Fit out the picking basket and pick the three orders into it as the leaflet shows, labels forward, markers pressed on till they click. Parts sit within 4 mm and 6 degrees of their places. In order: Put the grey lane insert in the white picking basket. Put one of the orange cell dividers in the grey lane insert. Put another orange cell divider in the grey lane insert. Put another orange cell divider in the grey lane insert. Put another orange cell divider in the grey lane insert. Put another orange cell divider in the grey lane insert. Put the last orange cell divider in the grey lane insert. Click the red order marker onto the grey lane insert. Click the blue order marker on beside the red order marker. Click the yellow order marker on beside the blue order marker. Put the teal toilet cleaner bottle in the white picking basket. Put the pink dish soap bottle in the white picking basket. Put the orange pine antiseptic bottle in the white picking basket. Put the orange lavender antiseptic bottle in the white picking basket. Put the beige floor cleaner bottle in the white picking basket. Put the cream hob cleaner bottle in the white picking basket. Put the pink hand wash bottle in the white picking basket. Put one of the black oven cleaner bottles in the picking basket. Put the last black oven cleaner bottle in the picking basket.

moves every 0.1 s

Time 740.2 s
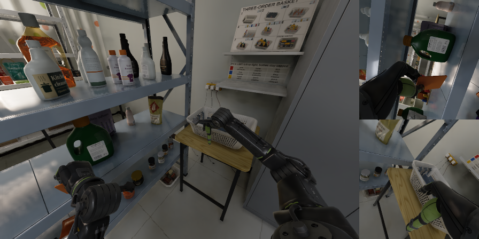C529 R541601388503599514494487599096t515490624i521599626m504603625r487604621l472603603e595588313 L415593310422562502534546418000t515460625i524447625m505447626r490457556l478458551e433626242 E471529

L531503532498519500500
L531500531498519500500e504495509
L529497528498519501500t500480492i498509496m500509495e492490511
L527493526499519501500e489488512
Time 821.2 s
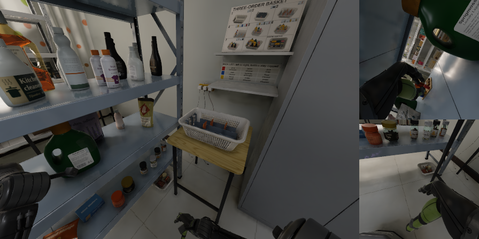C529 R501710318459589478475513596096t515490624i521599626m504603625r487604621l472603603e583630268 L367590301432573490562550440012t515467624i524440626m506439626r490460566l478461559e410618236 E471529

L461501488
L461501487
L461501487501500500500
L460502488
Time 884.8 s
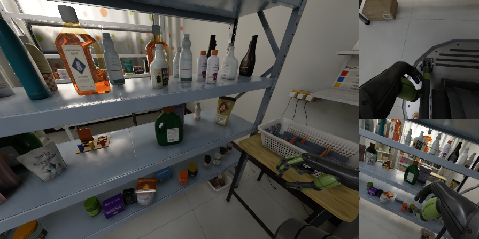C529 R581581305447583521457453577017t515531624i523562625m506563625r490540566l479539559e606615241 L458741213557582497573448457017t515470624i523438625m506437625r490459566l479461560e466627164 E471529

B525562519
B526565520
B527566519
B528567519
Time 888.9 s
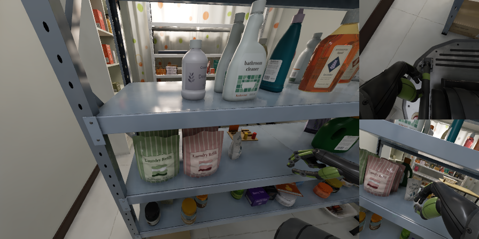C529 R601585320456580540486450585004t516539622i523557624m506559624r490540565l478539559e601617243 L458741213557582497573448457017t515470624i523438625m506437625r490459566l479461560e463627164 E471529

R522506539501514500500t499494502i500503501m500501501r500500501l500500501
R513505541501510500500
R506503542501507500500
R500502543501504499500
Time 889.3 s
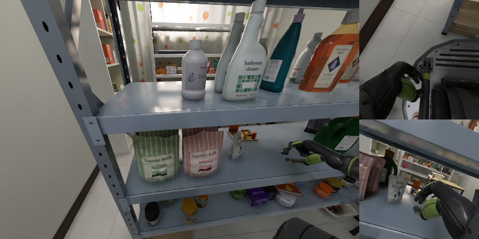C529 R609588338462579548500448586011t515534624i523560625m506560625r490540566l478539559e603616250 L458741213557582497573448457017t515470624i523438625m506437625r490459566l479461560e463627163 E471529

R496502544501502499500
R494502544
R493502543
R492501543
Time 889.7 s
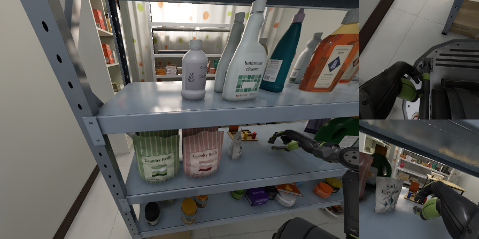C529 R607589356463579549501448585012t515533624i523560625m506560625r490540566l478539560e606614261 L458741213557582497573448457017t515470624i523438625m506437625r490459566l479461560e463627163 E471529

R492501544
R492501543
R492502543
R492502543
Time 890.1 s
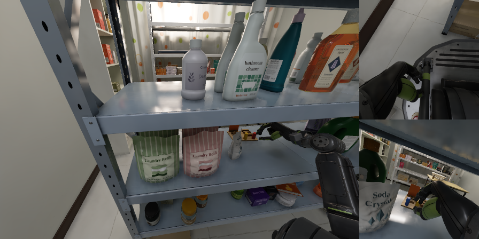C529 R605590375463579549502448585012t515533624i523560625m506560625r490540566l478539560e608609273 L458741213557582497573448457017t515470624i523438625m506437625r490459566l479461560e463627163 E471529

R493501543
R493501543
R492501543
R492501543
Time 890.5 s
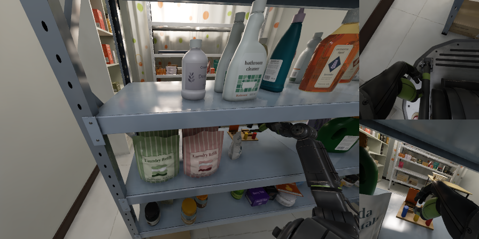C529 R602592394463579549501448585012t515533624i523560625m506560625r490540566l478539560e609602285 L458741213557582497573448457017t515470624i523438625m506437625r490459566l479461560e463627163 E471529

R492501543
R492501543
R492501542
R494501537
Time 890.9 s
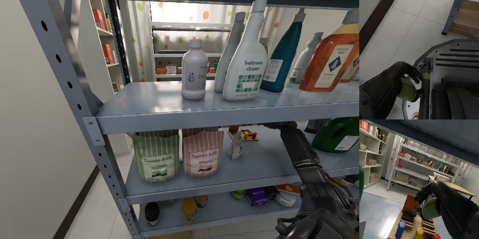C529 R600593412463579549502448586012t515533624i523560625m506560625r490540566l478539560e607592299 L458741212557582497573448457017t515470624i523438625m506437625r490459566l479461560e463627163 E471529

R495500530
R496499517
hold
R499499500500500499500
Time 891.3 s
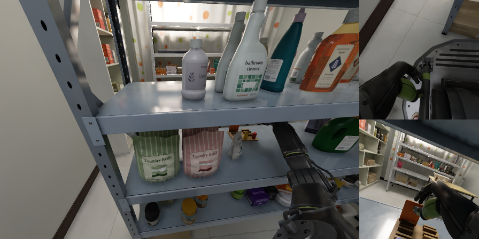C529 R599593420463579549502448585012t515533624i523560625m506560625r490540566l478539560e603589306 L458741212557582497573448457017t515470624i523438625m506437625r490459566l479461560e463627163 E471529

R499498500
hold
R498500502
R497501505497500500500
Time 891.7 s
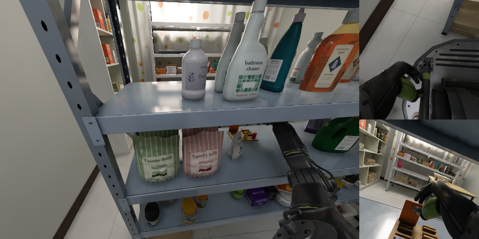C529 R599593420464579549501448585012t515533624i523560625m506560625r490540566l478539560e603588306 L458741212557582497573448457017t515470624i523438625m506437625r490459566l479461560e463627163 E471529

R496502508494500500500
R495502509493501500500
R495504509493501500500
R495505509493500499500
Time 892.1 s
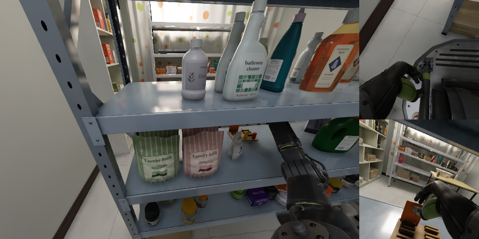C529 R597595424464584541502457590012t515533624i523560625m506560625r490540566l478539560e599584312 L458741212557582497573448457017t515470624i523438625m506437625r490459566l479461560e463627163 E471529

R496505508494500499500
R497507505
R498510501499500500500
R499507500
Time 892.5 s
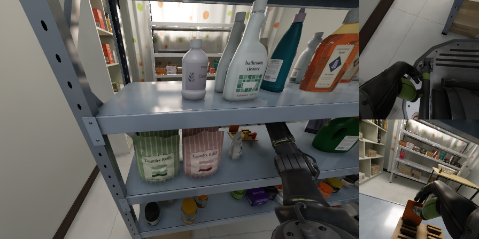C529 R597599426464586536502462592012t515533624i523560625m506560625r490540566l478539560e596582315 L458741212557582497573448457017t515470624i523438625m506437625r490459566l479461560e463627163 E471529

R499502500
hold
hold
Rt500506500i500495500m500496500
